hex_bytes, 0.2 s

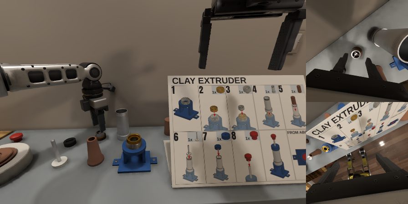R 155 10 237, 0 100 0, 98 0 -21, 110. L -217 257 431, 0 100 0, 72 0 -69, 54. Base. Head 12 20. Camera 319, 0 35 94, 100 0 0

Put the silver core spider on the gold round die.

8008008008008008000007F97DC831800800800835800800800800800
